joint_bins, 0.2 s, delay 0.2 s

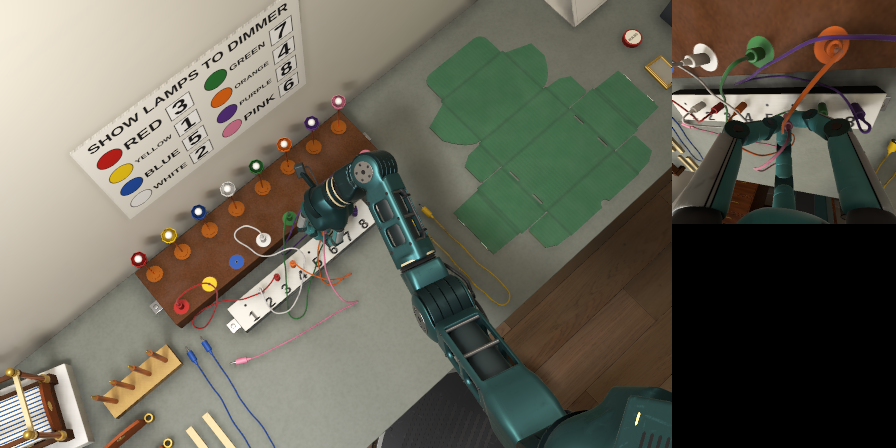R joints 41 45 55 47 -90 117, 545 -260 859, 1 22 -97, -86 -49 -12, 4, tips 0 -7 151, 14 8 152, -6 3 151. Torso joints 649. Base. Camera 352 89 2211, 13 -27 -96, -91 -41 0

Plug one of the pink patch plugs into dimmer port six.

126 129 126 126 131 129 34 128 128 128 127 128 127 127 128 129 128 128 128 128
